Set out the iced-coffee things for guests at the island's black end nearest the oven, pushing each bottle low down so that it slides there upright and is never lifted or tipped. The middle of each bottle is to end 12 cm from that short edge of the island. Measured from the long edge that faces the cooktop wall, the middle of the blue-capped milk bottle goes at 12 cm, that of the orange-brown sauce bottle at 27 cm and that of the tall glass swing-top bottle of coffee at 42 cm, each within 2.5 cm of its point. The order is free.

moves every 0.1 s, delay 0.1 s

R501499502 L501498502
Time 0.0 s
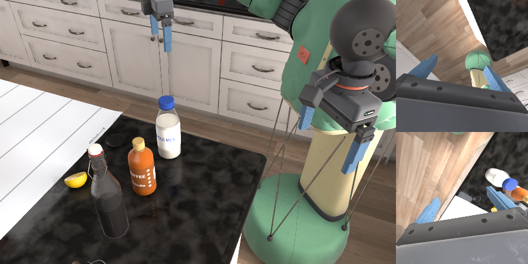C541 R473609475500600500538500408110e468571601 L555603360500600500462500592110e680559340

R500502499500501499500
R498507495500503498478
R495516489500506495500 L501499501
R492525483499509491477
R490531481499512488500e488520481
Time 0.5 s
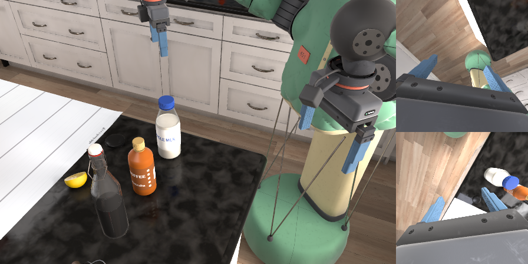C541 R471614472506600500532498405078e467573598 L556603360500600500462500592110e680559340

R490531482499513488477
R492530483499514487500
R494529485499514487500
R493527486499514487500
R493527486499514487500e491525486
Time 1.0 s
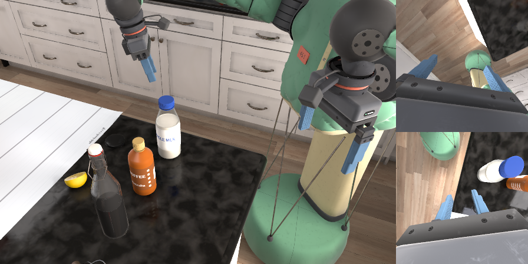C541 R466631462529596495506493400044e461585591 L555603360500600500462500592110e680559340

R494528486499514487500e492525488
R494528486499513487500e493525489
R494529485499514487500
R494529485500514487500
R494532484500514487500
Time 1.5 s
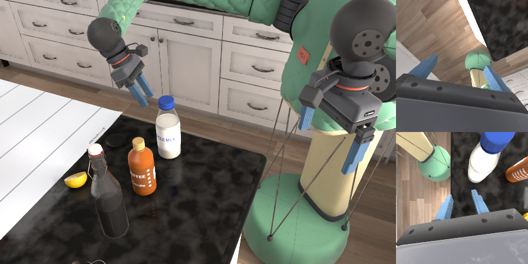C541 R463647453549586484479494403044e458597587 L556603360500600500462500592110e680559340

R494535482499514487500
R496535482499512489500e495530486
R499534484499509493500e496525485
R502527487499505496500e497520486
R505517492
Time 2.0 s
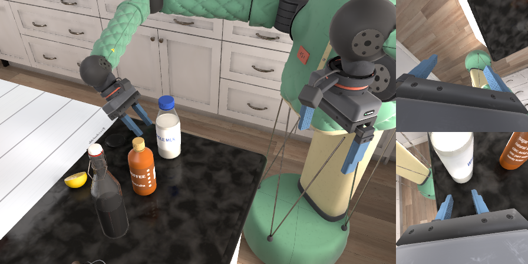C541 R460666443560575472458500409044e455612582 L555603360500600500462500592110e680559340

R505507497
R503502500
hold
hold
hold
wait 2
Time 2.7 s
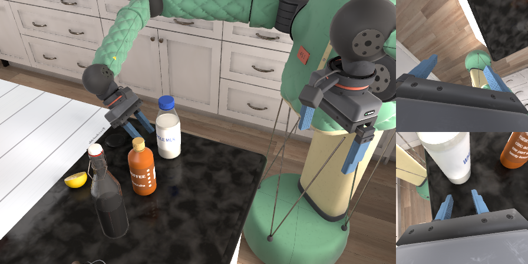C541 R461670441560574472458500409044e455615580 L555603360500600500462500592110e680559340

R501496502
hold
hold
hold
R504500500
R508503498
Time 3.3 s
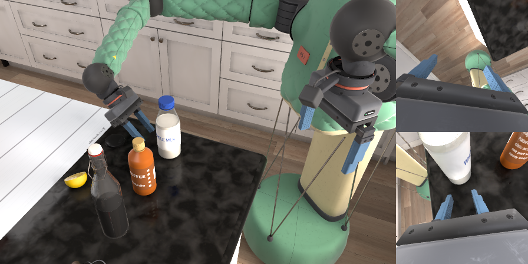C541 R462669441560575472458500409044e455615581 L556603360500600500462500592110e680559340

R514506494500501500500
R517508492
R517507493
R517504494
R516501494500500499500
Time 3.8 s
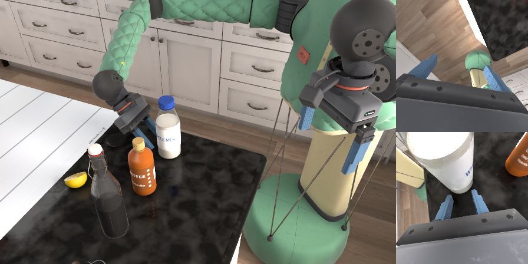C541 R469673438560575471457500410044e454617578 L556603360500600500462500592110e680559340

R516499494
R520499492e499498488
R524499490500500500497e499497486
R526499489e499500486
R526499490500500500490
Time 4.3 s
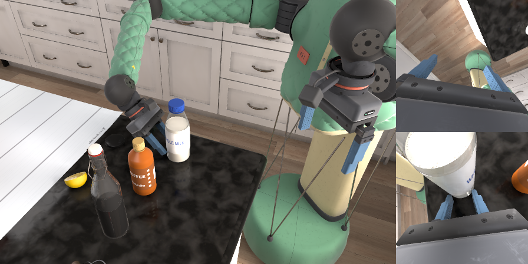C541 R479673433561574472457501410042e454616574 L556604360500600500462500592110e680559340

R526498490
R525498490500500500510
R526498489
R526498489
R526498490
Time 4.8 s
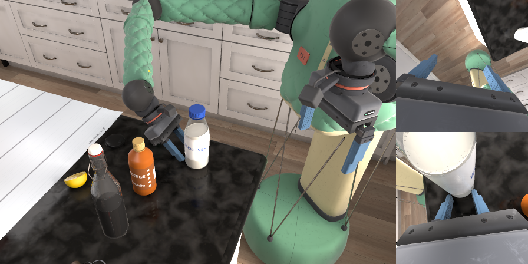C541 R493673426561574472457501410044e454615568 L555603360500600500462500592110e680559340

R525498490
R524499490
R522499492e500500484
R516498494e500500487
R511498496e500501490
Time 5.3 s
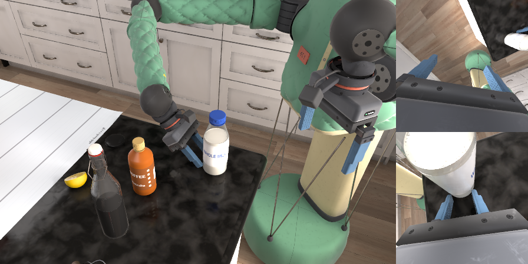C541 R505673421561574472457501410044e454614561 L555603360500600500462500592110e680559340

R506500499e500504494
Re500504496
hold
hold
R495498504
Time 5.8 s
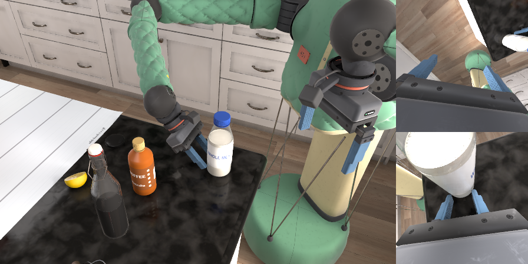C541 R507673420561574472457501410044e454613559 L556603360500600500462500592110e680558340

R488496507
R475494510
R464493512
R455492512e500503510
R451491509e500502506
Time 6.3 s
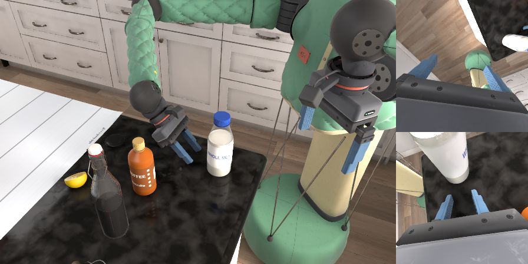C541 R495671424561574472457501410044e454615564 L555603360500600500462500592110e680558340

R449492504499500501500e500502499
R449493498
R450494492
R453495486
R456498479e501504465
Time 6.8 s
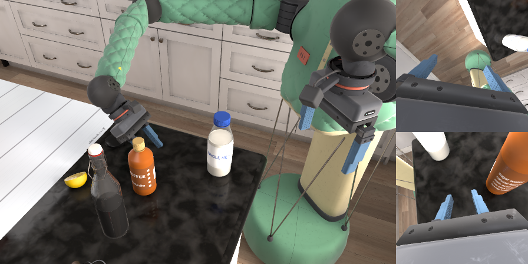C541 R467668422561574471457500410044e454615564 L556603360500600500462500592110e680559340

R460500474
R469501472
R477502473
R487502480
R494501488
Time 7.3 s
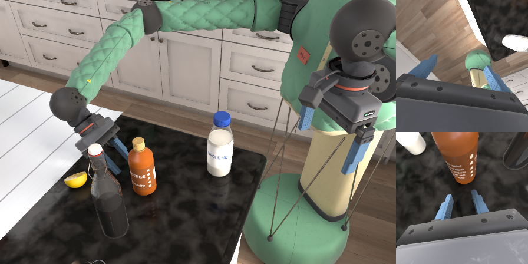C541 R449669409561574471457500410044e455617547 L555604359500600500462500592110e680559340

R498499495
hold
L500498502
hold
R501499501
